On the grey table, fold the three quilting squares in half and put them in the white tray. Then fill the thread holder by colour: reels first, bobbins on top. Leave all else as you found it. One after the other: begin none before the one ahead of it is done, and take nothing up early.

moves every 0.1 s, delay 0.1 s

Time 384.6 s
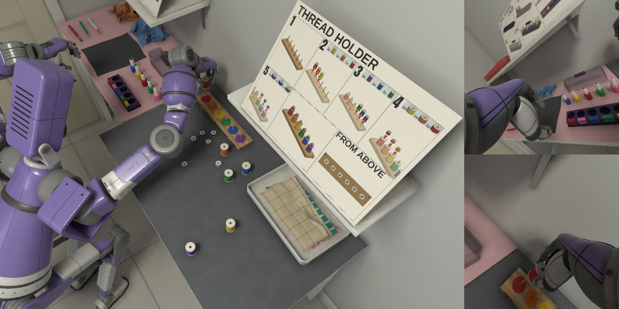C556 R474740501502600503565496575022t515527624i521565626m504564625r487558622e451720411 L351721504516594530457534417040t515481624i521426626m504426625r487426622e269723480

hold
R500501501
hold
hold
R499501499500500499500
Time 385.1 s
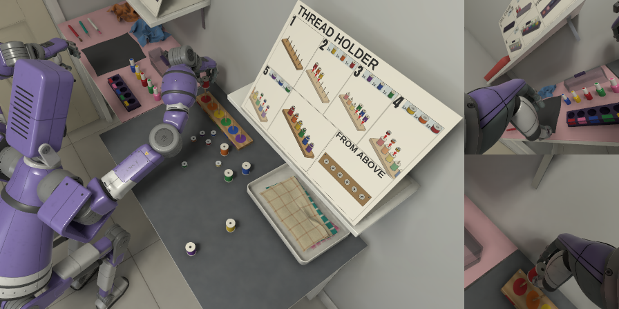C556 R474741502502600503565496575022t516527624i521565626m504564625r487558622e450721412 L351721504516594530457534417040t515481624i521426626m504426625r487426622e269723480

R498502499
R498503499
R498504499
R499504499500500499500
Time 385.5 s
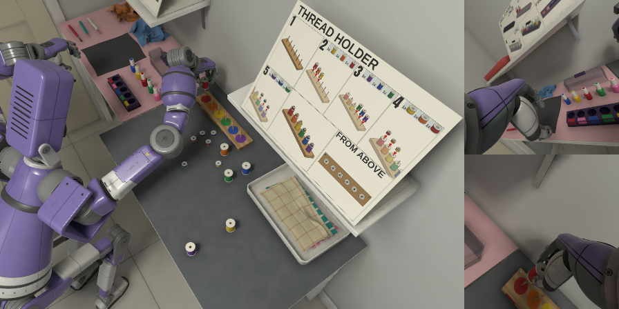C556 R474742501503600503565495575022t516527624i521565626m504564625r487558622e450721411 L351721504516594530457534417040t515481624i521426626m504426625r487426622e269723480

R500504500
R500504500500500500500
R500504500
R500504500t501512497
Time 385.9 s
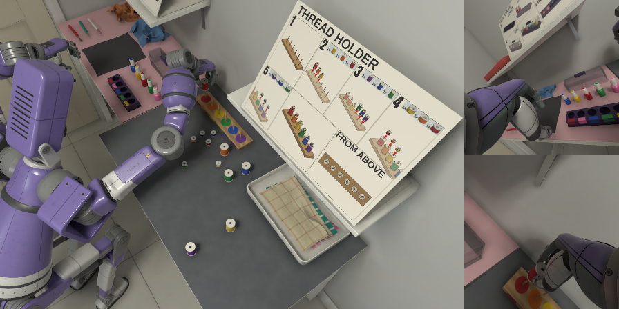C556 R474743501504600503565495575022t516527624i521565626m504564625r487558622e451722410 L351721504516594530457534417040t515481624i521426626m504426625r487426622e269723480

R500504500
R500504500
R500504500
R500504500
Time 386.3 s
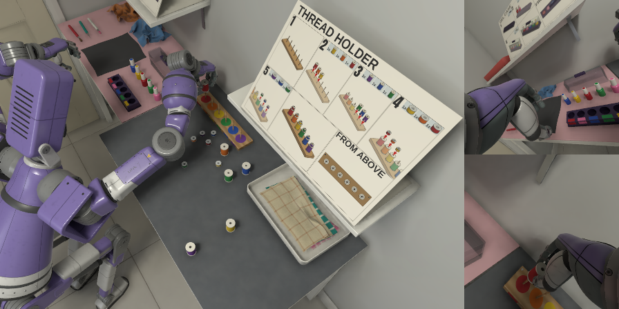C556 R474745501504600503566495575022t515527624i521565626m504564625r487558622e452723410 L351721504516594530457534417040t515481624i521426626m504426625r487426622e269723480

R500504500
R500503500
R500503500
hold
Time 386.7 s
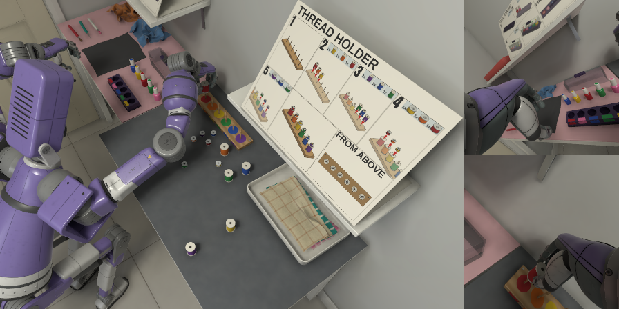C556 R474747501504600503565495575022t515527624i521565626m504564625r487558622e452724410 L351721504516594530457534417040t515481624i521426626m504426625r487426622e269723480

hold
hold
R500502500
R500505500
R500508500
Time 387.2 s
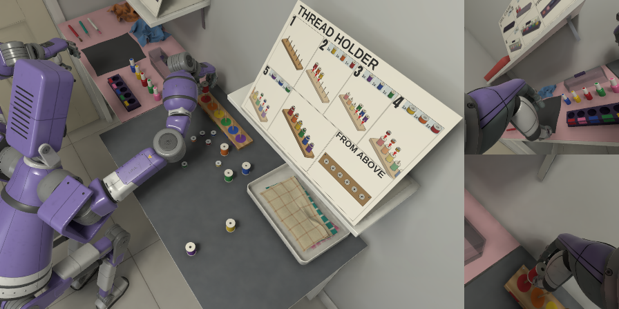C556 R474747501504600503565495575022t515527624i521565626m504564625r487558622e452724410 L351721504516594530457534417040t515481624i521426626m504426625r487426622e269723480

R500509500
R500510500
R500511500
R500511500
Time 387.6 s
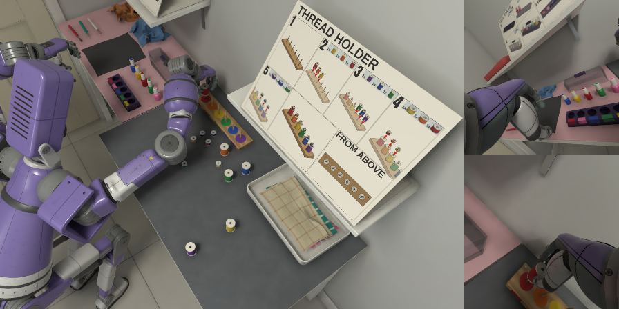C556 R473751501504600503565495575022t515527624i521565626m504564625r487558622e453726409 L351721504516594530457534417040t515481624i521426626m504426625r487426622e269723480

R500510500
R500509500
R500509500
R500508500
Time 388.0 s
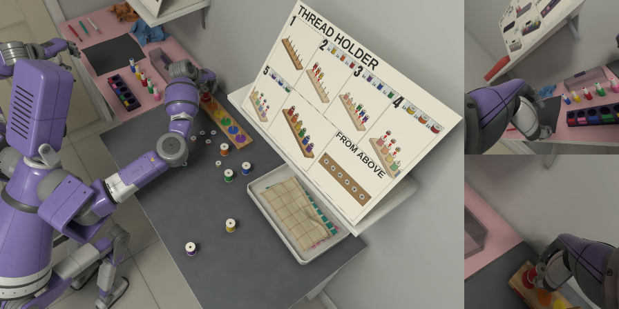C556 R474755501504600503565495575022t515527624i521565626m504564625r487558622e454728408 L351721504516594530457534417040t515481624i521426626m504426625r487426622e269723480

R500506500
R500503500
R500502500
hold
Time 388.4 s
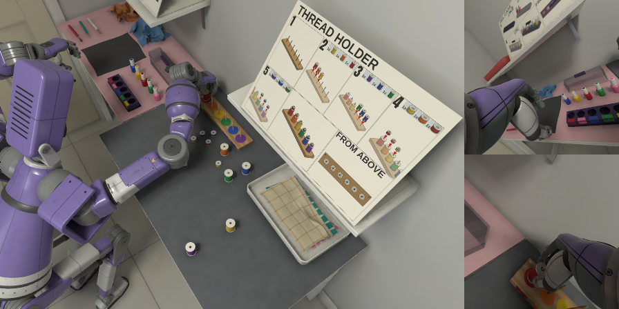C556 R473758501504600503565495575022t515527624i521565626m504564625r487558622e455730408 L351721504516594530457534417040t515481624i521426626m504426625r487426622e269723480

Rt500512497m501498499
hold
hold
Rt501506499i499495499m500499500
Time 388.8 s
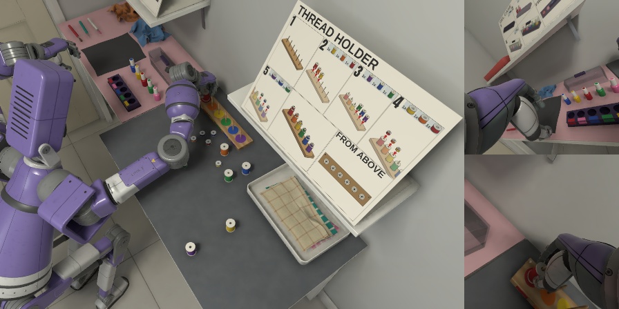C556 R473758501504600503565495575022t514527624i521565626m504564625r487558622e455730408 L351721504516594530457534417040t515481624i521426626m504426625r487426622e269723480

Rt501500500i500501500m499500500
Rt501499500m500501500r500501500
Rt501499500i500501500m500502500r500502500
R500501500t500498500i500502500m500502500r500503500
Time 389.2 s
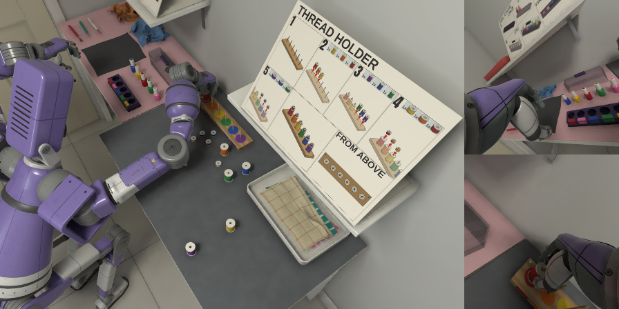C556 R473758501504600503565495575025t514526625i521567626m504565625r487558622e455730408 L351721504516594530457534417040t515481624i521426626m504426625r487426622e269723480

Rt500497500i500503500m500503500r500504500
Rt500493500i500508500m500508500r500512500
Rm500508500
Rm500506500r500510500
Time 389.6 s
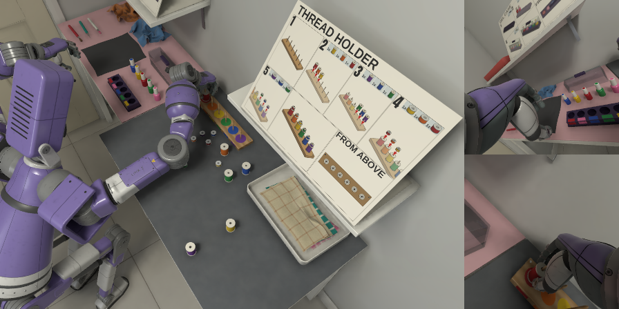C556 R473758501504600503565495575033t514522625i521571626m504569625r487564622e455730408 L351721504516594530457534417040t515481624i521426626m504426625r487426622e269723480

Rr500506500
hold
hold
R500499500t501499500m500501500r500502499
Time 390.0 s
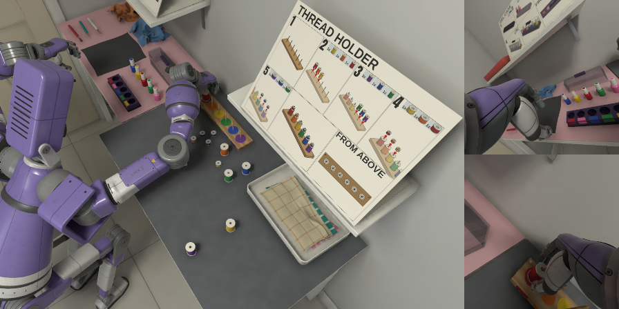C556 R473758501504600503565495575042t514518625i521575626m504575625r487575622e455730408 L351721504516594530457534417040t515481624i521426626m504426625r487426622e269723480

R500497500
R500494500t500499500r500501500
R500492500
R500489499
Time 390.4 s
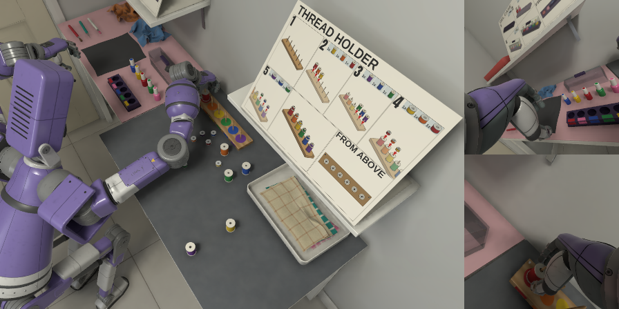C556 R474757501504600503566495575043t515517625i521575626m504576625r487577622e455729408 L351721504516594530457534417040t515481624i521426626m504426625r487426622e269723480

R499488499
R499485499
R499484499
R499484499
